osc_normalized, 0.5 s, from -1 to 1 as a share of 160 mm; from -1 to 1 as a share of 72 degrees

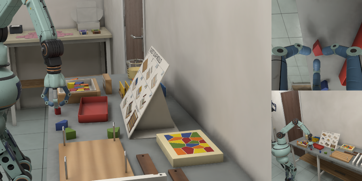R 253 -457 33, -1 0 -100, 82 -58 -1, 29, tips 0 -23 132, 19 11 133, -19 11 133. Base. Camera 185 -2310 586, 21 94 -26, 97 -23 -3

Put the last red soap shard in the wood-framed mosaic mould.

[0.001, -0.001, -0.038, 0.000, 0.000, 0.000, 0.68, 0.000, 0.033, -0.004, -0.026, -0.020, -0.001, 0.032, -0.020, -0.001, 0.000, 0.000, 0.000]
